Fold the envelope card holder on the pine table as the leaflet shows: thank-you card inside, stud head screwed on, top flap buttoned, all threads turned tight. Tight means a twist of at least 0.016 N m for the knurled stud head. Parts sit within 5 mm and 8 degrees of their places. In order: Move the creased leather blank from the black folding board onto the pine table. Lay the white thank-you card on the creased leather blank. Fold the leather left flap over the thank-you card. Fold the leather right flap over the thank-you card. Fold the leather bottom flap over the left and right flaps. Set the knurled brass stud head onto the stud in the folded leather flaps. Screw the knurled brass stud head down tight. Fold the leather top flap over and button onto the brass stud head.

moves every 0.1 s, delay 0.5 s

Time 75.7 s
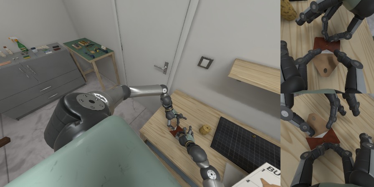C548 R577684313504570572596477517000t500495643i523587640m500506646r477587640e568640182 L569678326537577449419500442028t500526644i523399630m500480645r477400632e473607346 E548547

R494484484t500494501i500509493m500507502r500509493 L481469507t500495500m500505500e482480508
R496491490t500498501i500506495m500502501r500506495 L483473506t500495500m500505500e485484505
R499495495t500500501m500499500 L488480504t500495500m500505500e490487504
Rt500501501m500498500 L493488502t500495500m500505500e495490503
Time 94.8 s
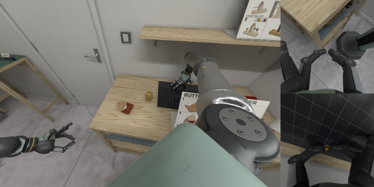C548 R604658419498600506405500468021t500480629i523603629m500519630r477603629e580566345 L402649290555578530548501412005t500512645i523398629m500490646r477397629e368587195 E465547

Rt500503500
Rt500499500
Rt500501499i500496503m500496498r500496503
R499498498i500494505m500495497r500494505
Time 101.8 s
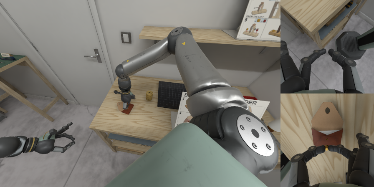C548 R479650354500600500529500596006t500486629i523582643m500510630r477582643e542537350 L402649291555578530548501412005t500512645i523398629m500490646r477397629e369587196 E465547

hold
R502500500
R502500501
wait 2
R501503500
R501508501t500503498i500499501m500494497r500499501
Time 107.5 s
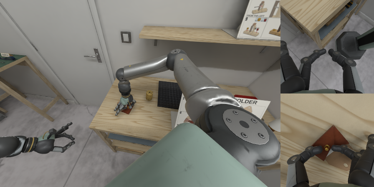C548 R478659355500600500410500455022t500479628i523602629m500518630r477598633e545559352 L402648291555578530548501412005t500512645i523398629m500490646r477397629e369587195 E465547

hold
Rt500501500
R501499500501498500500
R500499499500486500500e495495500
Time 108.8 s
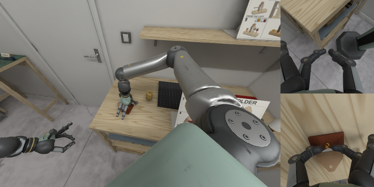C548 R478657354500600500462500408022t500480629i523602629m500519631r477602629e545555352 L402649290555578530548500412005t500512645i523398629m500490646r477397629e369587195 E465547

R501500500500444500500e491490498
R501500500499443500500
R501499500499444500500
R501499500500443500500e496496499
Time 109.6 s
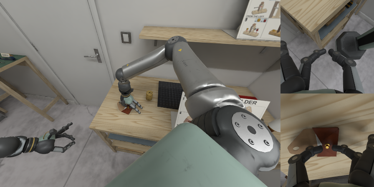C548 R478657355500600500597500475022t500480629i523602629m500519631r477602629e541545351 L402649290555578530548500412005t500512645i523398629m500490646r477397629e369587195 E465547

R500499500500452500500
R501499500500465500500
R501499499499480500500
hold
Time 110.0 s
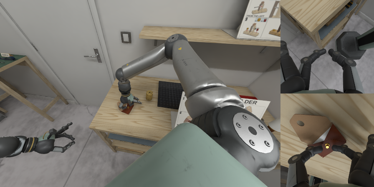C548 R478656355500600500582500557022t500480629i523602629m500519631r477602629e540543351 L402649291555578530548501412005t500512645i523398629m500490646r477397629e369587195 E465547

hold
hold
R502503499
R502506499
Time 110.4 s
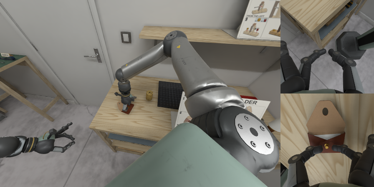C548 R478656355500600500532500595022t500480629i523602629m500519631r477602629e538540350 L402649291555578530548501412005t500512645i523398629m500490646r477397629e369587195 E465547

R502508499
R501507499
hold
Rt500501501m500499501
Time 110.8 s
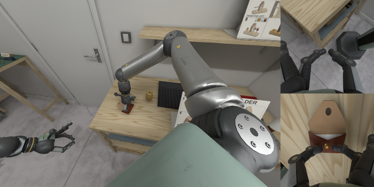C548 R478657355500600500530500596022t500480629i523602629m500519631r477602629e538540350 L402649290555578530548501412005t500512645i523398629m500490646r477397629e369587195 E465547

R502504500t500504501m500496501
hold
Rm500496501
R502504499t500503501m500496501
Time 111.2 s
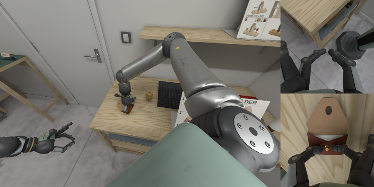C548 R478659355500600500530500595022t500480628i523602629m500519630r477602629e537542351 L402649291555578531548501412005t500512645i523398629m500490646r477397629e368587196 E465547

Rm500496501
Rt500503501m500496501
Rm500496501
Rt500503501m500496501
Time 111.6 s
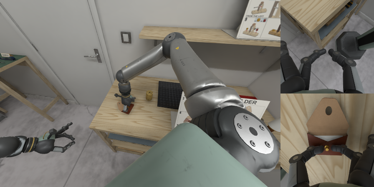C548 R478659355500600500530500596016t500483628i523602629m500516630r477602629e537542351 L402649291555578530548501412005t500512645i523398629m500490646r477397629e369587196 E465547

Rt500503501
Rt500501500m500500501
Ri500499501m500498499r500499501
R503504499500502500500t500501498i500497503m500495497r500497503
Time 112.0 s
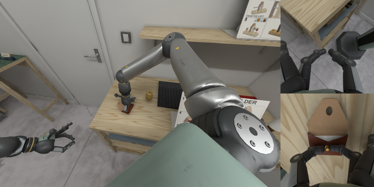C548 R478659355500600500530500596009t500485628i523602629m500512630r477602629e537542351 L402649291555578530548501412005t500512645i523398629m500490646r477397629e369587196 E465547

R503504499500514500500t500502499i500495505m500494498r500494505
R502503499500528500500i500494505r500494505
R502503499500542500500t500501501i500494505m500496500r500494505e509521504
R502503499501551500500t500501500i500495504r500494505
R502503498500556499500i500495503r500493505
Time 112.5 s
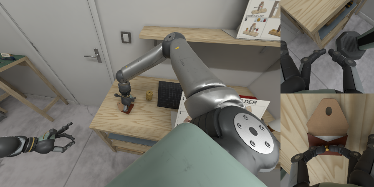C548 R478659355500600500530500595007t500487628i523602629m500511630r477602629e537542351 L402649291555578530548501412005t500512645i523398629m500490646r477397629e369587196 E465547

R501503498500556499500i500497502r500496503
R501503498500556500500
R501503498500556500500i500497502r500499501e503511501
R501503498500557500500e500507500
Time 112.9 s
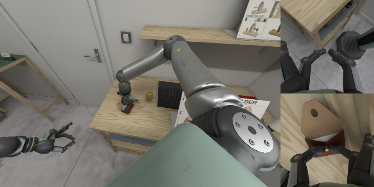C548 R478660355500600500563500577006t500487627i523596635m500510629r477596634e540546352 L402649291555578530548501412005t500512645i523398629m500490646r477397629e369587196 E465547

R500503498501556500500m500497500r500500499
R500503499500556500500r500502498
R500503499500557500500r500501499
R499503499501556500500r500498501
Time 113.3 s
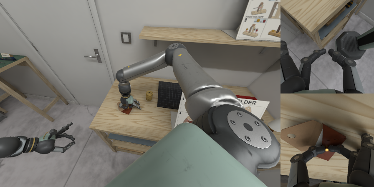C548 R478660355500600500600500505006t500486627i523592638m500510629r477591638e543553352 L402650291555578530548500412005t500512645i523398629m500490646r477397629e369588196 E465547

R499503499501556500500e499511500
R499503500500556500500
R499503500500556500500e500506499
R500503500501557500500e497503500
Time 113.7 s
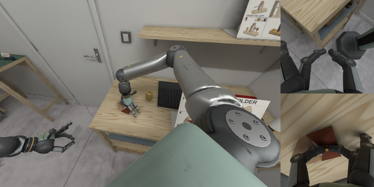C548 R478659355500600500570500428006t500486628i523589639m500510629r477590638e544555353 L402648291555578531548501412005t500512645i523398629m500490646r477397629e368587196 E465547

R500503500501556500500e497499500
R501503500500547500500
R501503500500536499500m500498500e496504500
R502503500500521499500t500501500m500499500 Le500499502
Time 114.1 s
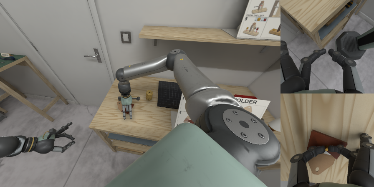C548 R478659355500600500494500400006t500486627i523589639m500510629r477589639e545560353 L402648291555578530548501412005t500512645i523398629m500490646r477397629e368587196 E465547

Rt500499500i500501500m500501500r500501500
Ri500501500r500499500
Rt500498500i500499500m500501500r500499500
Ri500500499m500502501r500499500
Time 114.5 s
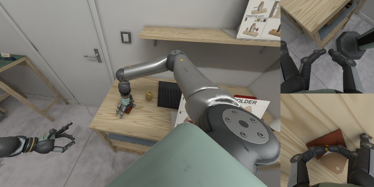C548 R478659355500600500425499434005t500486627i523590639m500509629r477589639e546560353 L402649291555578531548501412005t500512645i523398629m500490646r477397629e369587196 E465547

Rt500495501i500500499m500504501
R502502499t500492502i500503498m500509501r500504498
Rt500491503i500508494m500511502r500507495
Rt500491504i500509494m500511503r500507495
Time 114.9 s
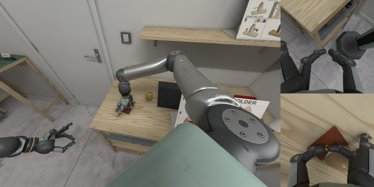C548 R478660355500600500414500449006t500486627i523591638m500510628r477590639e545560353 L402649291555578530548500412005t500512645i523398629m500490646r477397629e369587196 E465547

Rt500492504i500508494m500509503r500509493
Rt500492504i500505496m500507503r500506496
Rt500493504m500505503r500505496
Rt500497503i500501499
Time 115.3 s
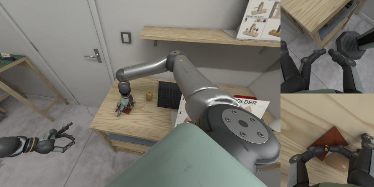C548 R478660355500600499414500449010t500484626i523591638m500512628r477591638e545560352 L402649291555578530548500412005t500512645i523398629m500490646r477397629e369587196 E465547

R502502500t500501502m500501501
R502498500t500504500i500501499m500497499r500498501
R502494500500498500500t500505499i500497502m500493498r500494505e499492500
R502493499500486501500t500505498i500494505m500492497r500494505e498485501
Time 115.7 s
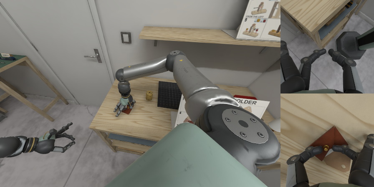C548 R478660355500600500414500449024t500479627i523602630m500521629r477602630e545560353 L402649291555578530548501412005t500512645i523398629m500490646r477397629e369587196 E465547

R501495498500472501500t500504499i500493506r500494505e498487501
R501497499500458500500t500498501i500504497m500503502r500505496e495491500
R502500499500449500500t500497502i500505496r500506495
R500499500500446500500m500504503e495489500
R502500499500445500500t500498501i500504496
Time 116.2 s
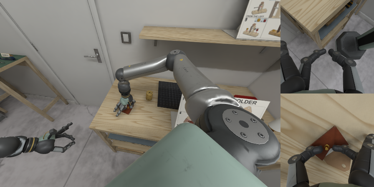C548 R478658355500600500416500446018t500481628i523598633m500517629r477599632e545556352 L402649290555578530548500412005t500512645i523398629m500490646r477397629e369586195 E465547

R501499499500445500500i500504496
R501499499499444500500
R501499500499445500500
R502499500500445501500
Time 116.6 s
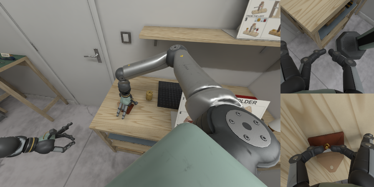C548 R478657354500600500468500405019t500481628i523598633m500518630r477601630e544552352 L402649291555578530548501412005t500512645i523398629m500490646r477397629e369587195 E465547

R502499500500445501500
R502500500500445500500
R501500499500444500500
R501499499499444500500
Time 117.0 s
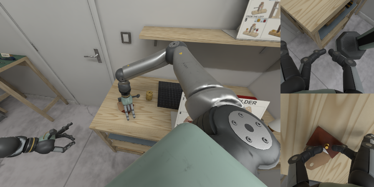C548 R478658354501600500539500408021t500480629i523598633m500518631r477602629e542550352 L402649290555578530548500412005t500512645i523398629m500490646r477397629e369587195 E465547

R501499500499445500500e499500500
R501499500500445500500
R501500500500445501500e499502500
R500499499499446501500e498502500
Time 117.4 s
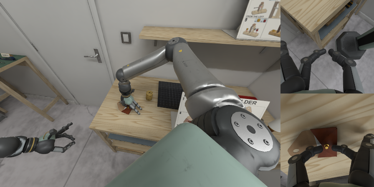C548 R478658355500600500595500468021t500480629i523598633m500518631r477602629e541546351 L402649290555578530548500412005t500512645i523398629m500490646r477397629e369587195 E465547

R501499499499454500500
R501499500500464500500
R501500500500480500500
hold
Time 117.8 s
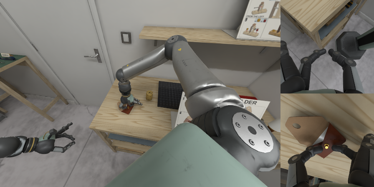C548 R479657355500600500587500549021t500480629i523598633m500518631r477602629e540544351 L402649290555578530548500412005t500512645i523398629m500490646r477397629e369587195 E465547

hold
R501502499
R500505499
R500506500
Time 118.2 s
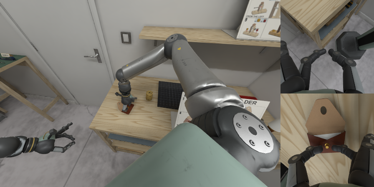C548 R478658355500600500535500594021t500480629i523598633m500518631r477603629e539543351 L402649290555578530548500412005t500512645i523398629m500490646r477397629e369587195 E465547

R501505500
R501504500
Rt500501501m500499501
Rt500505501m500496501
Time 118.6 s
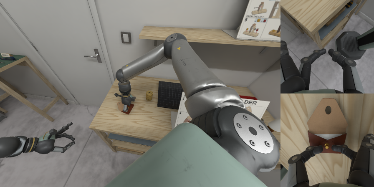C548 R478658355500600500530500595021t500480629i523598633m500518631r477603629e539543351 L402649290555578530548500412005t500512645i523398629m500490646r477397629e369587195 E465547

hold
Rm500496501
Rt500503501m500496501
Rm500496501
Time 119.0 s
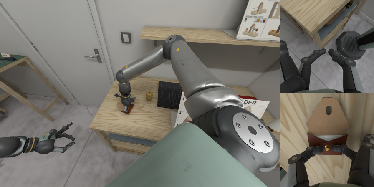C548 R478660355500600500530500595020t500480628i523598633m500518630r477603629e538544351 L402649291555578531548501412005t500512645i523398629m500490646r477397629e368587196 E465547

Rt500502501m500496501
Rt500503501m500496501
Rt500503501
Rt500499500m500499500
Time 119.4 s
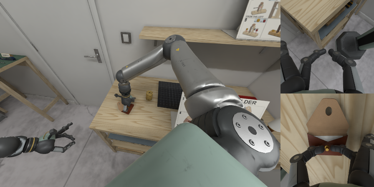C548 R478659355500600500530500595013t500484628i523598633m500515630r477602629e538544351 L402649291555578530548501412005t500512645i523398629m500490646r477397629e369587196 E465547

Rt500500499i500503497m500497498r500498502
Rt500502498i500500499m500494497r500494505
R502504499500502500500i500497503m500493497
R502503499500513500500t500503499i500495504r500494505
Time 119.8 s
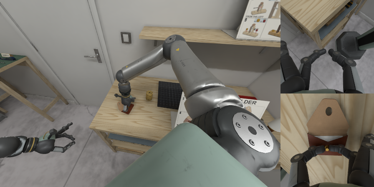C548 R478659355500600500530500595007t500486628i523598633m500511630r477602629e538544351 L402649291555578530548501412005t500512645i523398629m500490646r477397629e369587196 E465547

R502503498500527500500i500495503r500494505
R502503498500541500500i500495503r500493505
R502503498500551500500
R502503498500555499500i500493504r500493504
R501503498500556499500i500493504r500493504
